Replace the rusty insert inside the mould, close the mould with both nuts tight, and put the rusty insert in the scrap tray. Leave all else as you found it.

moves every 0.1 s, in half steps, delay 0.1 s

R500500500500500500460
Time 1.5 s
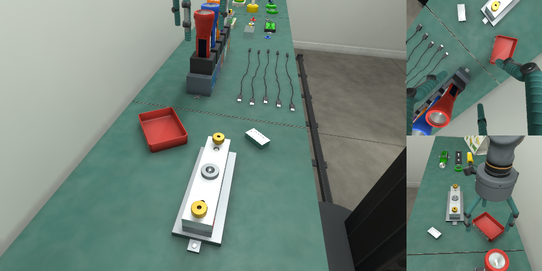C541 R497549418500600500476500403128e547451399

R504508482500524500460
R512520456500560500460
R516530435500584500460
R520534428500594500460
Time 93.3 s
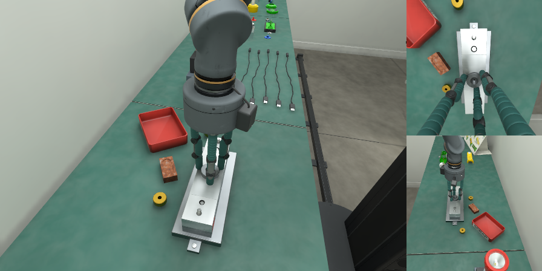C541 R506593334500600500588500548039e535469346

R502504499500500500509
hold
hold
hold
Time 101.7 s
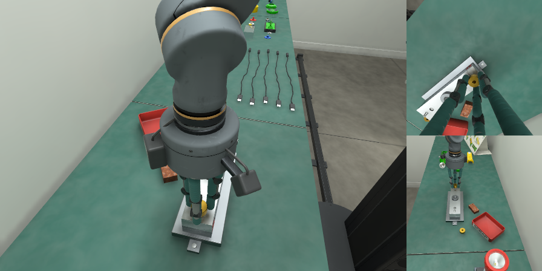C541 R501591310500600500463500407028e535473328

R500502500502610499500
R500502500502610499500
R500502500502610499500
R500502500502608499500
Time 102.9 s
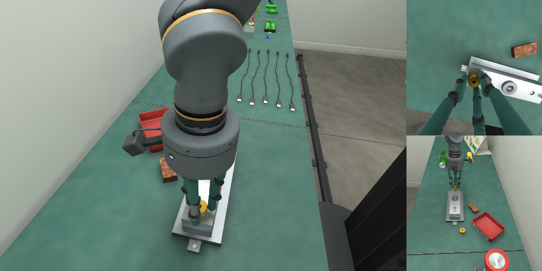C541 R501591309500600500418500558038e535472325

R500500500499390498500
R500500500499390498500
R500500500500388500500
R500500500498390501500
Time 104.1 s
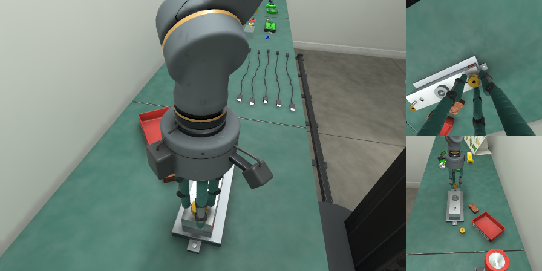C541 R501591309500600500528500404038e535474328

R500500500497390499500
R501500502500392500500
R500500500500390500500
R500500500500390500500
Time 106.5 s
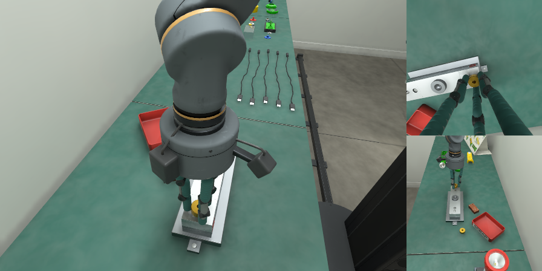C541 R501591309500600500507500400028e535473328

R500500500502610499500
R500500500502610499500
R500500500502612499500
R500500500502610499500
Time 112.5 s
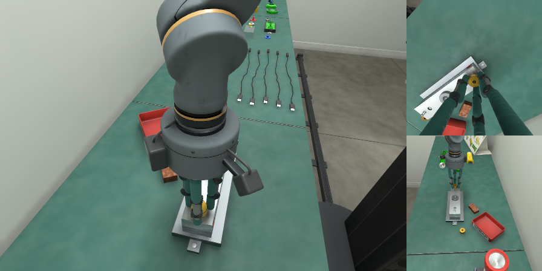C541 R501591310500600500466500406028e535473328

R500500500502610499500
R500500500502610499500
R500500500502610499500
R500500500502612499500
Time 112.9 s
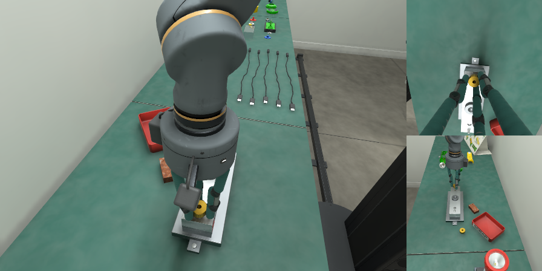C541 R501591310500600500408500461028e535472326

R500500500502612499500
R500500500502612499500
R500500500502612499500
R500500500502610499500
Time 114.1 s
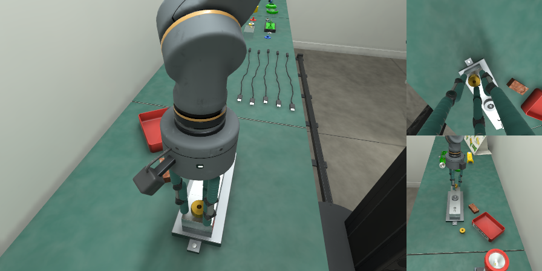C541 R501591310500600500402500479038e535472326

R498500501498390501500
R500500500497390499500
R500500500499390498500
R500500500500390500500
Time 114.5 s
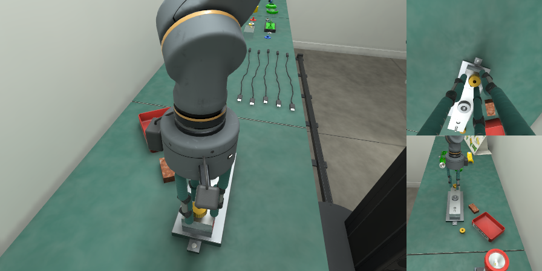C541 R501591310500600500449500414038e535473327

R500500500500392500500
R500500500498390501500
R500500500497390499500
R500500500499390498500
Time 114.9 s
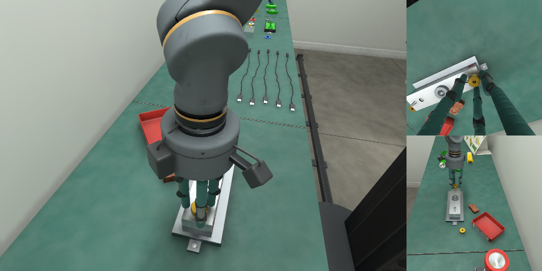C541 R501591310500600500528500404038e535473328

R500500500500390500500
R500502500500392500500
R500500500499390498500
R500500500499390498500
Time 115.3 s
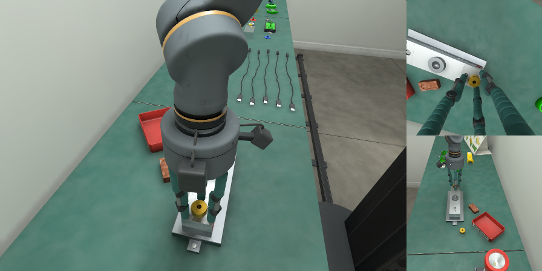C541 R501591310500600500590500455038e535474329

R500500500500390500500
R500500500498392501500
R500500500498390501500
R500500500500390500500
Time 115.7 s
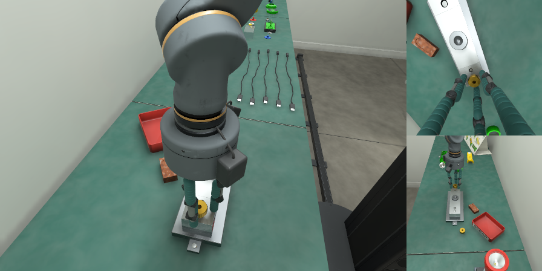C541 R501591310500600500594500535038e536475330

R500500500500396500482
R500500500500430500500
R500500500500466500500
hold
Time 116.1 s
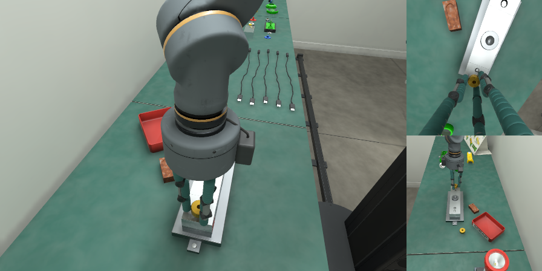C541 R501591310500600500562500579030e536475331

R500500500500498500500
hold
hold
R500500500500546500500
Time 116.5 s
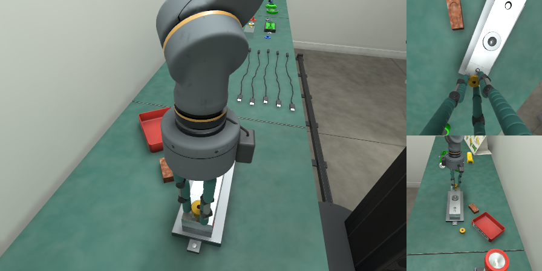C541 R501591310500600500561500579029e536475331

R500500500500592500500
R500500500500610500500
R500500500500610500500
R500500500500612500500
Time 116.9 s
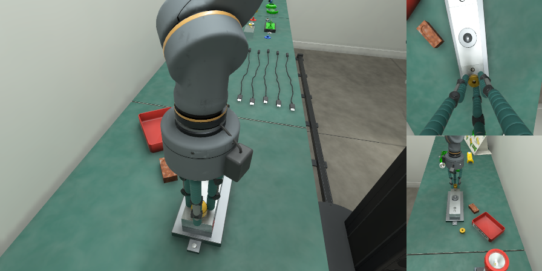C541 R501592309500600500599500517029e536475330

R500500500502612499500
R500500500502610499500
R501500502500612500500
R501500502500612500500
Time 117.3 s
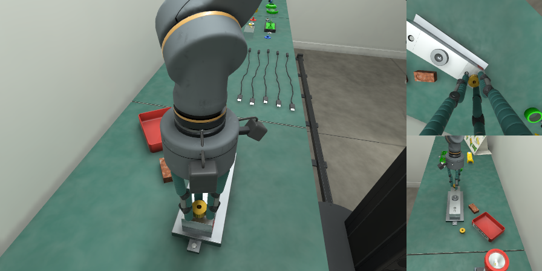C541 R501592309500600500579500438029e535474329

R501500502500612500500
R500500500502610499500
R500500500502612499500
R500500500502610499500
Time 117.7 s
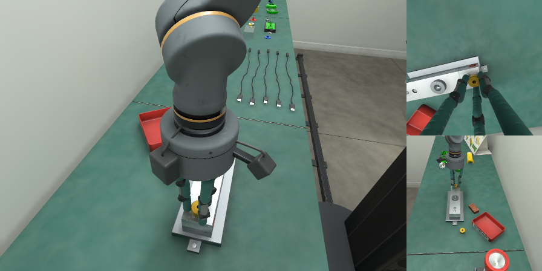C541 R501592309500600500507500400029e535474328

R500500500500610500500
R500500500500612500500
R500500500502612499500
R502500499502612499500
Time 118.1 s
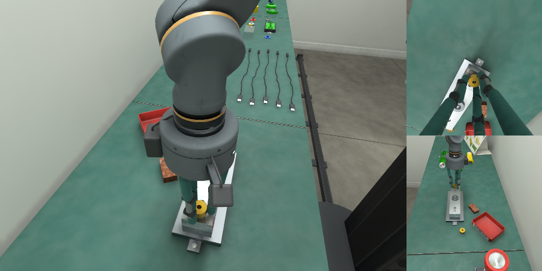C541 R501592310500600500431500428029e535473327

R502500499503612501500
R500500500503612501500
R500500500502612499500
R500500500500610500500
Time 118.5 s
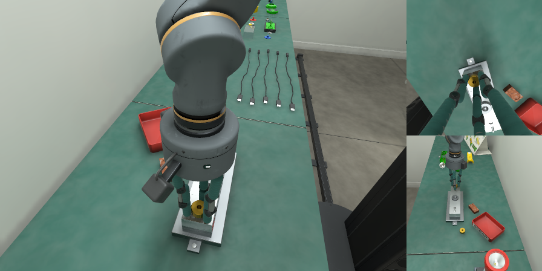C541 R501592310500600500400500503029e535473326

R502500499502610499500
R502500499502612499500
R502500499502598499510
R500500500502518499509
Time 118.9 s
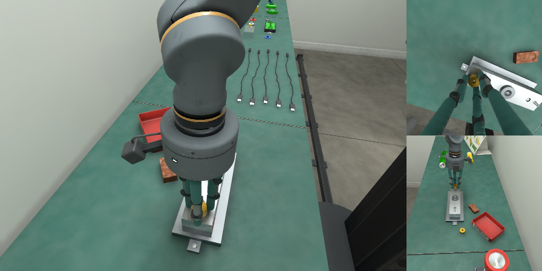C541 R501592310500600500432500573031e535472324

R500500500500434500500
R500500500500396500500
R501500502500390500500
R500500500500388500500
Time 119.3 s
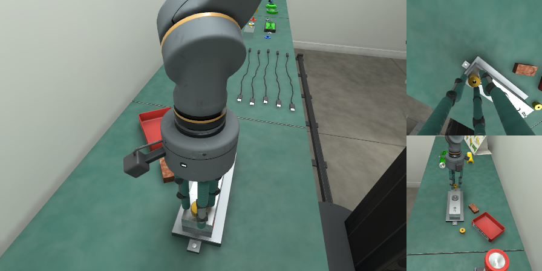C541 R501592310500600500402500519038e535472325

R500500500499388498500
R500500500497388499500
R498500501498390501500
R500500500498390501500
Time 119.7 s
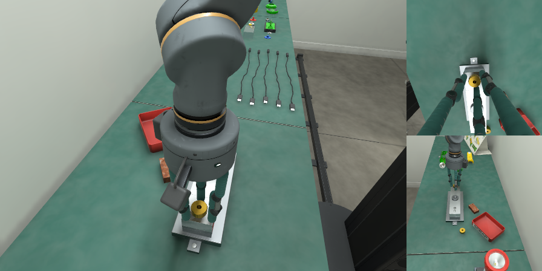C541 R501592310500600500420500440038e535473326

R500500500500390500500
R500500500499390498500
R500500500499390498500
R500500500499388498500
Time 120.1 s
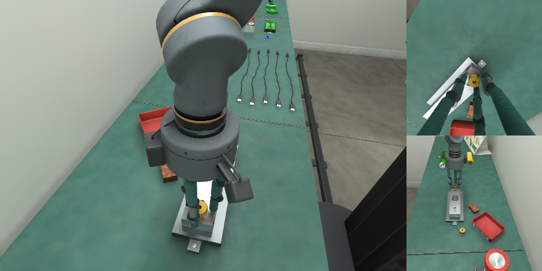C541 R501592309500600500490500400038e535473327

R500500500500388500500
R500500500498388501500
R500500500497388499500
R500500500499390498500
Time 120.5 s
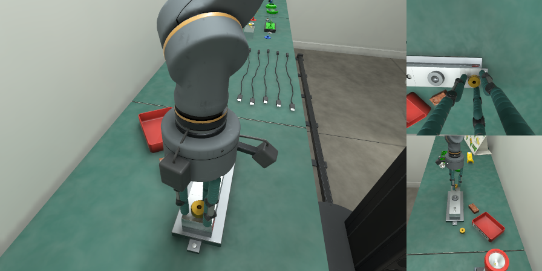C541 R501592309500600500567500426038e535474329

R500500500500390500500
R500500500500390500500
R500500500500388500500
R500500500499388498500
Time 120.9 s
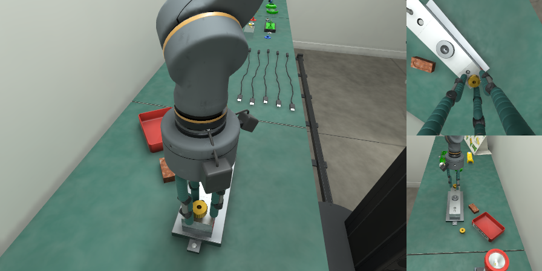C541 R501592309500600500600500500038e536475330

R500500500499390498500
R500500500498390501500
R500500500498388501500
R500500500500388500500
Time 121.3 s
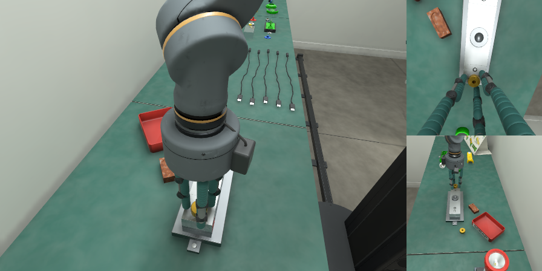C541 R501592309500600500568500574038e536475331

R500500500500394500482
R500500500500428500500
R500500500500472500500
R500500500500534500500
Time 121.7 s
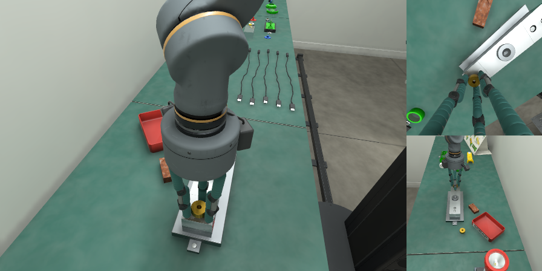C541 R501592309500600500521500598030e536476331

R500500500500586500500
R500500500500608500500
R500500500500612500500
R500500500502612499500
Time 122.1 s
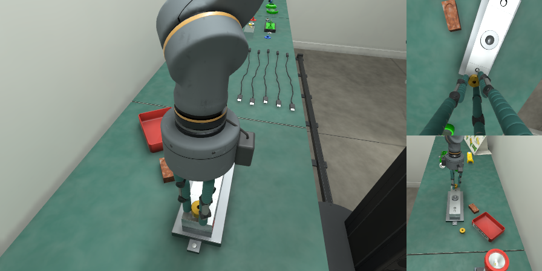C541 R501592309500600500580500559029e536475330

R500500500502610499500
R500500500500612500500
R500500500500612500500
R500500500500612500500
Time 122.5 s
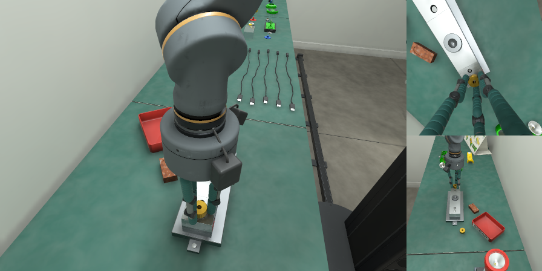C541 R501592309500600500598500481028e535475329

R502500499500610500500
R502500499500612500500
R502500499502612499500
R502500499502612499500
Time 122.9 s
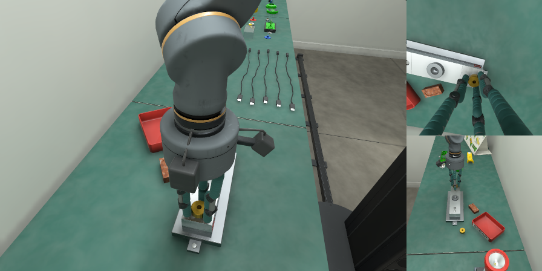C541 R501592310500600500552500414028e535474329

R502500499502610499500
R502500499502612499500
R502500499502610499500
R502500499502610499500
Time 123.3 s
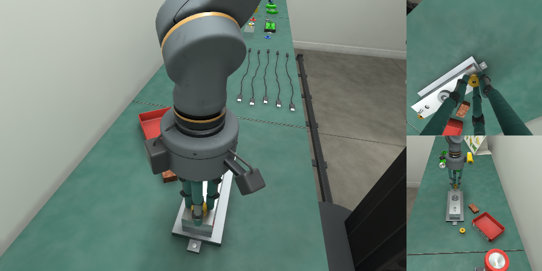C541 R501592310500600500472500404028e535473327

R500500500502612499500
R500500500502612499500
R500500500502612499500
R502500499502610499500
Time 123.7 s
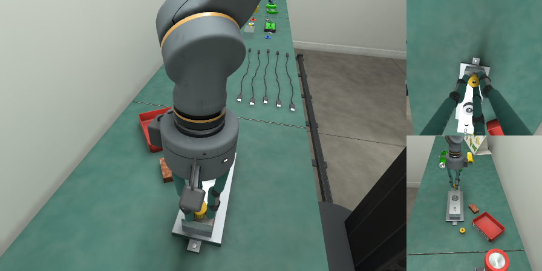C541 R501592310500600500410500457028e535473326

R500500500502610499500
R500500500502610499500
R500500500502608499500
R500500500502598499500
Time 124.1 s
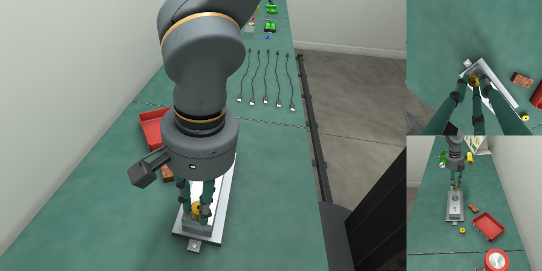C541 R501592310500600499407500536028e535473325

R500500500502582499500
R500500500502560499500
R500500500502540499500
R500500500502520499500
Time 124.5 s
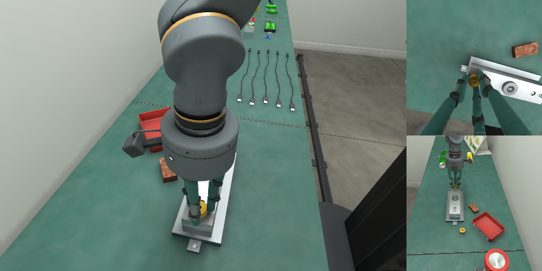C541 R501592310500600499434500575028e535472324

hold
hold
R500500500500524500500
R500500500500542500500
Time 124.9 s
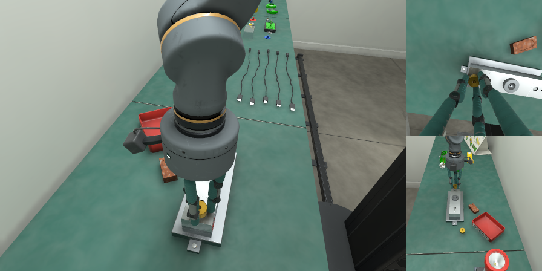C541 R501592310500600500441500581028e535472324

R500500500502532499500
hold
hold
hold
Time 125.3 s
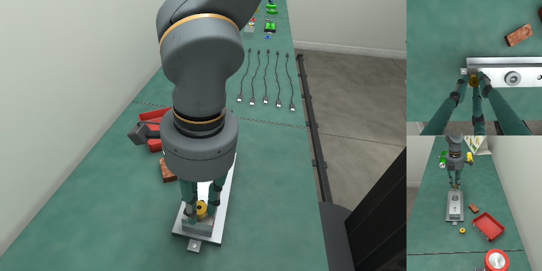C541 R501592310500600500453500588028e535473323

R500500500500458500510
R500500500498416501500
R500500500498398501500
R501500502500402500486
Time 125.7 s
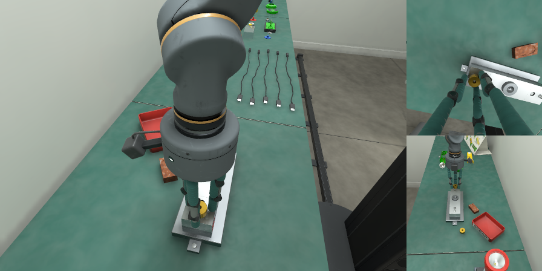C541 R501592310500600500416500555038e535472324

R500500500500434500500
hold
R500500500500526500500
R500500500500562500500e499502504
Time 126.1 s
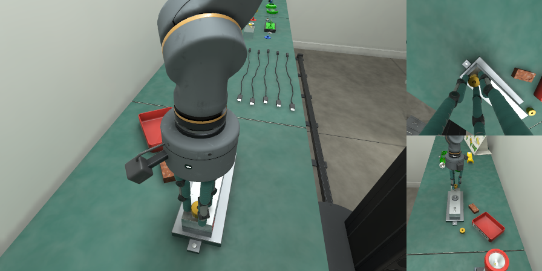C541 R501592310500600500407500536030e535472324

R500500500500550500500
hold
R500500500500504500500
hold
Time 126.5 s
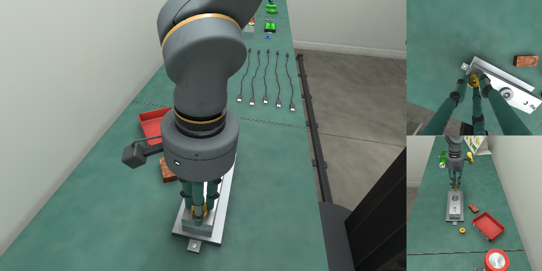C541 R501592310500600500416500555028e535473325

hold
R500500500500524500500
R500500500500542500500
R500500500500534500500
